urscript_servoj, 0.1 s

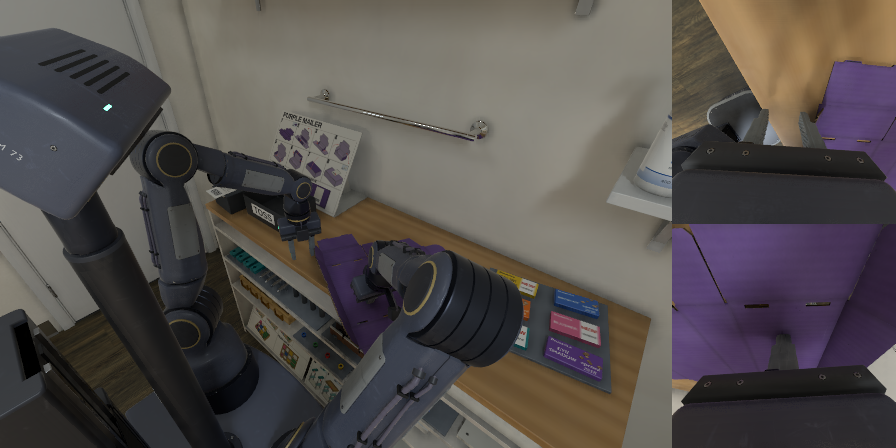R joints -11 25 20 113 -22 36 -22, 413 -1 798, 18 35 -92, -91 42 -2, 0. L joints -38 16 -41 108 -12 59 -114, 402 243 814, 0 0 -100, 88 -47 0, 43. Torso joints 321. Base. Camera -38 -356 1433, 57 59 -58, 70 -71 -3
servoj([-0.1877, 0.4390, 0.3510, 1.9707, -0.3857, 0.6235, -0.3763]) # right
rq_move(255) # right
servoj([-0.6568, 0.2758, -0.7120, 1.8925, -0.2030, 1.0315, -1.9926]) # left
rq_move(155) # left
set_torso([0.321])
set_base([0.000, 0.000, 0.0000])

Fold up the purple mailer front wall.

servoj([-0.1880, 0.4564, 0.3453, 1.9785, -0.3883, 0.6238, -0.3740]) # right
servoj([-0.6488, 0.3384, -0.6840, 1.8332, -0.1642, 1.0412, -1.9859]) # left
rq_move(89) # left
set_torso([0.320])
